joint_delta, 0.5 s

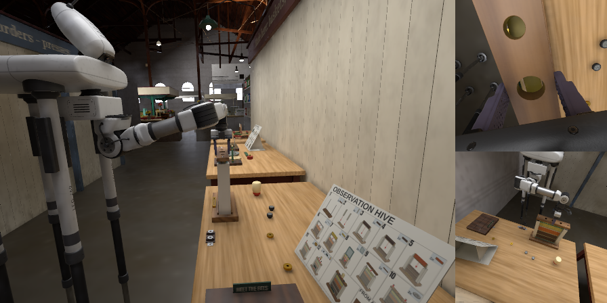R joints 12 105 -87 97 -75 91 -5, 652 318 321, 1 0 -100, 100 0 1, 57. Torso joints 675. Base. Camera 635 -913 560, 4 98 -19, 100 -4 -3

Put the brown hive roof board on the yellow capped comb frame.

R499500497505498498505480 B500500500
